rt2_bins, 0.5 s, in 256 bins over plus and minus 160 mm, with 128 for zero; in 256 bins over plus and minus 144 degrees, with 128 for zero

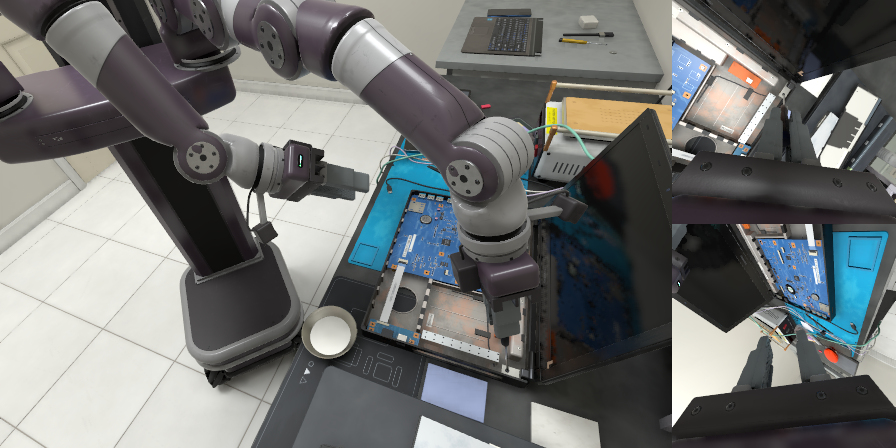R 432 326 936, 14 86 -49, -60 -32 -73, 32. L 685 411 870, 32 10 -94, 91 -32 27, 11. Camera 811 177 1291, -66 19 -73, 38 92 -10

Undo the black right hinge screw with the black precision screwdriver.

0 128 128 128 128 128 128 169 126 127 127 111 131 178 255
